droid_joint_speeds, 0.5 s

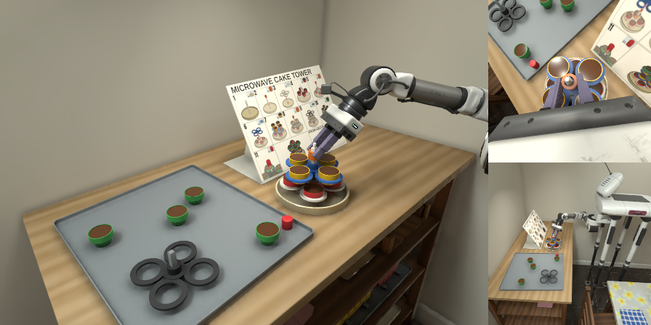R joints 86 81 -79 134 -81 64 -13, 634 9 131, 33 56 -76, 87 -50 0, 27. Torso joints 633. Base. Camera 179 615 482, 69 -56 -46, -65 -76 -4

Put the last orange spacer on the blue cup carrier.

[0.00, -0.01, -0.04, 0.00, -0.03, 0.00, 0.00, 0.66, -0.003, 0.000, 0.000, 0.000]
